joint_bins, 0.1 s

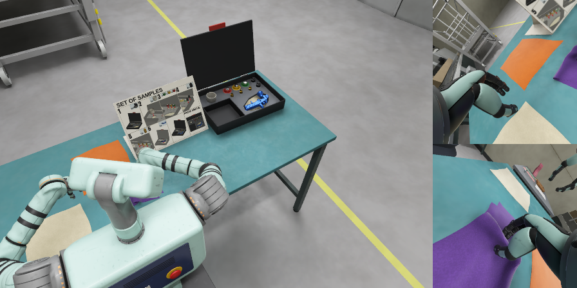R joints 39 32 -42 85 97 -79 -28, 450 -81 13, 0 0 -100, 4 100 0, 24, tips 13 25 103, 17 59 104, 3 64 105. L joints 41 41 -37 117 65 -106 82, 479 143 147, 0 0 -100, -99 15 0, 32, tips 12 -18 104, 18 -62 105, 3 -62 105. Torso joints 320. Base. Camera -386 -8 1180, 57 -35 -75, -52 -85 0

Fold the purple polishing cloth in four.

128 128 128 128 128 128 128 78 128 128 128 128 128 128 128 127 128 128 128 128 128 128 128 128 100 128 128 128 128 128 128 128 128 128 128 128 128 128
